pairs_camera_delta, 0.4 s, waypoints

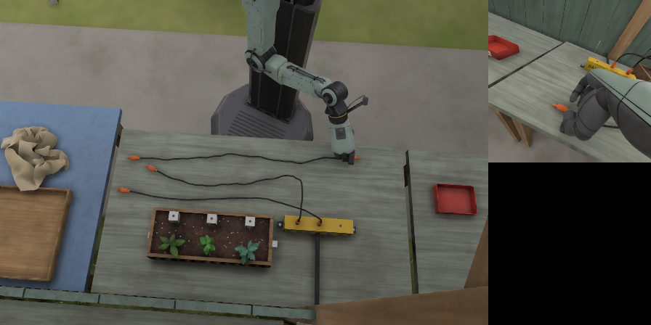R 398 -38 1527, 33 37 87, -3 92 -38, 12, tips 22 34 129, 23 78 131, 8 53 89, -14 49 79. Base. Camera 1457, 0 -35 -94

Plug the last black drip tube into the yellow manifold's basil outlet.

position x=+10 y=+23 z=+25 rotation rx=+0.2 ry=+1.2 rz=-0.6 grip=+1 thumb thumb_x=+0 thumb_y=+0 thumb_z=+0 index index_x=+0 index_y=-1 index_z=+0 middle middle_x=+0 middle_y=+0 middle_z=+0 ring ring_x=+0 ring_y=+0 ring_z=+0 | base forward=+0 left=+0 turn_left=+0.0
